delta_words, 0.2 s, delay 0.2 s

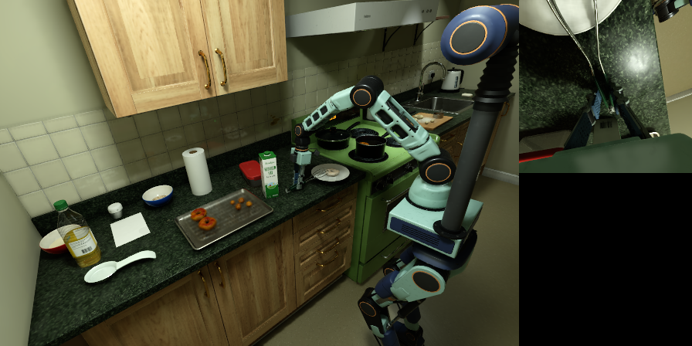R 127 678 1140, -14 99 -7, 41 0 -91, 22. Base. Camera 1626, -5 46 89, 100 10 0

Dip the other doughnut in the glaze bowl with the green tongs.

R up 2 close 9 B500500500
